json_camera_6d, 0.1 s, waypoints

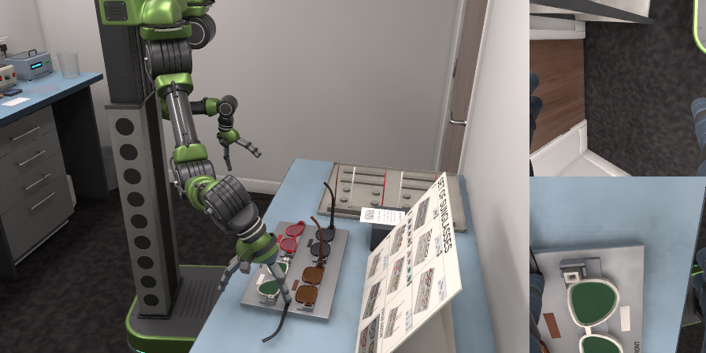R -22 253 1094, -6 89 46, -97 -16 18, 126, tips 0 -75 146, 12 75 147, -12 74 147. L -89 -64 2006, 51 84 19, -80 38 47, 126, tips 0 75 145, 12 -74 147, -12 -74 147. Base. Camera 1652, -2 -90 -44
{"right": {"position": [-0.022, 0.253, 1.094], "rotation": [-0.236, 0.436, -0.868, -0.970, -0.159, 0.184], "gripper": 0.126, "thumb": [0.000, -0.075, 0.146], "index": [0.012, 0.075, 0.147], "middle": [-0.012, 0.074, 0.147]}, "left": {"position": [-0.089, -0.064, 2.006], "rotation": [-0.321, 0.395, -0.861, -0.797, 0.379, 0.471], "gripper": 0.126, "thumb": [0.000, 0.075, 0.145], "index": [0.012, -0.074, 0.147], "middle": [-0.012, -0.074, 0.147]}, "base": [0.000, 0.000, 0.000]}

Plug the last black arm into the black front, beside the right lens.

{"right": {"position": [-0.023, 0.251, 1.092], "rotation": [-0.239, 0.426, -0.872, -0.968, -0.170, 0.182], "gripper": 0.126, "thumb": [0.000, -0.075, 0.146], "index": [0.012, 0.074, 0.147], "middle": [-0.012, 0.074, 0.147]}, "left": {"position": [-0.088, -0.064, 2.007], "rotation": [-0.318, 0.399, -0.860, -0.799, 0.376, 0.470], "gripper": 0.126, "thumb": [0.000, 0.075, 0.145], "index": [0.012, -0.074, 0.147], "middle": [-0.012, -0.074, 0.147]}, "base": [0.000, 0.000, -0.001]}
